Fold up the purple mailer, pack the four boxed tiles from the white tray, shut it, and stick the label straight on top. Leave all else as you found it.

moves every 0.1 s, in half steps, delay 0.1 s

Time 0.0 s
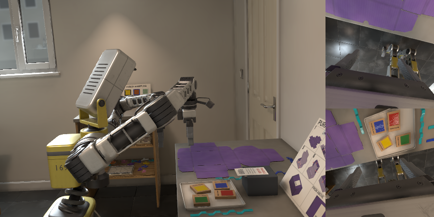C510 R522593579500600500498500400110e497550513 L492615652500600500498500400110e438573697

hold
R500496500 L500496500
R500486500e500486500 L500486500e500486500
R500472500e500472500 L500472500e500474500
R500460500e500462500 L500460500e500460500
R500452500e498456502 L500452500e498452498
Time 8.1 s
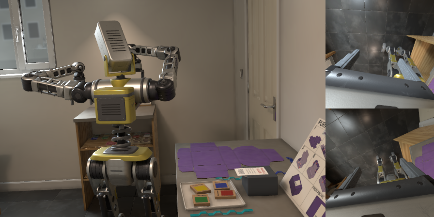C510 R453557777500600500598500480110e513514739 L376579760500600500598500479110e321537715

B509500499
B503500498
B500500493
B500500487
B500500480
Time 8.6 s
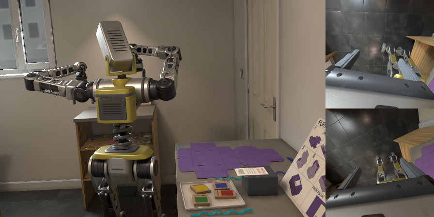C510 R454557778500600500598500478110e514514740 L378579763500600500598500478110e322537719

R502500502 L502500502 B500500473
R502500500 B500500466
B500500460
B501500454
B501500448
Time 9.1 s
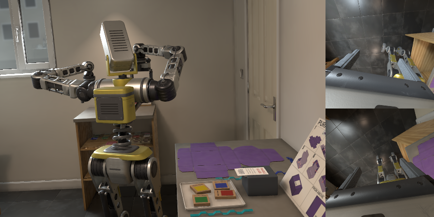C510 R469557776500600500594500465110e523514729 L390579772500600500593500464110e329537736

B500500443
R502500500 B500500439
L502500500 B500500434
B500500430
B500500426
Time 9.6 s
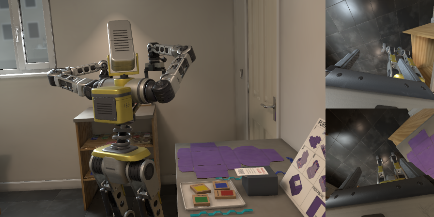C510 R491557768500600500583500444110e533514710 L414579782500600500582500443110e347536761

B500500423
B500500420
B500500418
B500500416
B500500415
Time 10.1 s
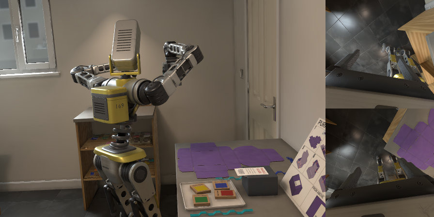C510 R514557752500600500564500424110e538514688 L444579787500600500564500423110e369536782

B500500415
B500500415
B500500416
B501500417
B501500419
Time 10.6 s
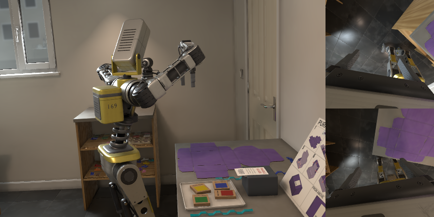C510 R535557724500600500534500406110e535514652 L481579780500600500534500406110e414536803

B500500421
B500500424
B500500427
B500500431
B500500435
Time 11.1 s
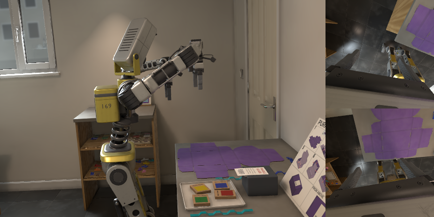C510 R544557699500600500509500400110e527514632 L506579768500600500509500400110e443536807

B500500439
B500500444
B500500450
B500500456
L498500502 B500500462
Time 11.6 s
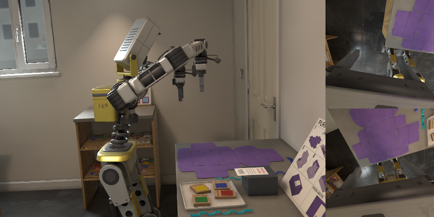C510 R546557676500600500486500401110e512514613 L525579752500600500486500401110e476536803

B500500469
R500500502 B500500475
B500500481
B500500488
hold
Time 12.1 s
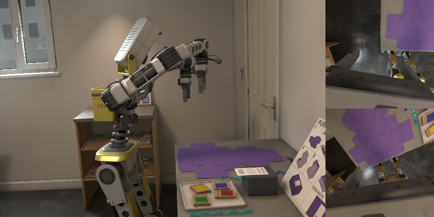C510 R545557668500600500478500403110e506514608 L531579745500600500477500403110e487537800

R500500502
hold
hold
hold
hold
L499502496496498501500
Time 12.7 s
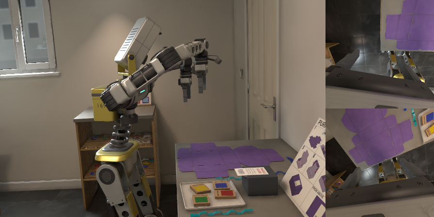C510 R545557668500600500478500403110e507514608 L531579745500600500477500403110e487537800

L500502486492494501500
L501504476486488504500e500502502
L501504466479482507500e500504502
L502504455471476508500e502514502
L503502445465470511500e503520504
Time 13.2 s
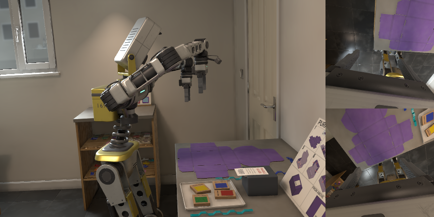C510 R545557668500600500478500403110e506514608 L531580737497599484491483402110e487539801

L503496435460464515500e504524503
L506488427455458522500e506526503
L510478422451452529500e508524501
L515468417446448535500e510530501
L523456416441444542500e510534501
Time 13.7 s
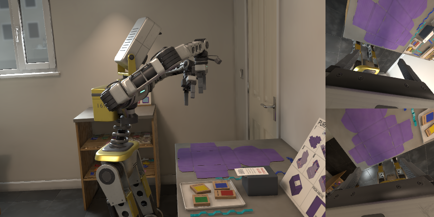C510 R545557668500600500478500403110e506514608 L533576718492581442537448423110e489546801

L534442419438440553500
L545430425436438565500
L558422438431438576500e514530498
Re500498502 L572418452430440584500e512520496
L589420468429442590500
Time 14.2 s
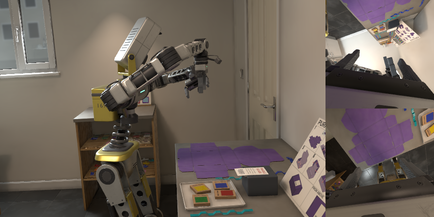C510 R545557668500600500478500403110e506513608 L547557700503529404594466493110e493555800

L603428486426444597500
L618446505425448605500e519526491
L628468521426452609500
L631494533428454608500
L630526539430454610500
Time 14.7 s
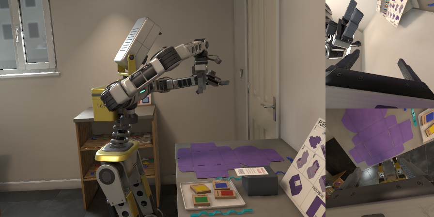C510 R545557668500600500478500403110e506513608 L574545701540487410578557526110e498562798

L623556544432454610500
L609586544434454610500
L590616542438454609500
L567636535443454606500
L544650528449452604500e531514478
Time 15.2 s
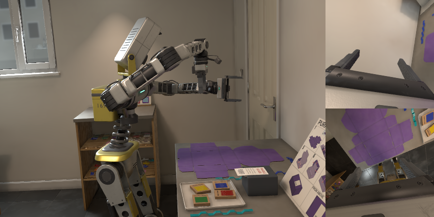C510 R545557668500600500478500403110e506513608 L605570713583511445475595480110e507568793

L519654522455450601500e533512475
L496650515461448598500e533508475
L477642507466448593500e538504471
L466624499471446589500e542502466
L458602489477446582500e547498459
